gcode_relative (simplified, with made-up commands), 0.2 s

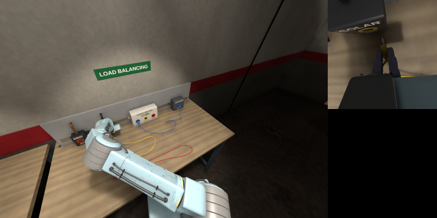R 628 446 66, 44 13 -89, 29 -96 1, 11. Base. Camera 23 166 745, 75 -17 -64, -22 -98 0

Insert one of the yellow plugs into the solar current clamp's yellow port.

G91 G1 X3.6 Y23.3 Z-6.0 A0.0 B0.0 C0.0 S0.0
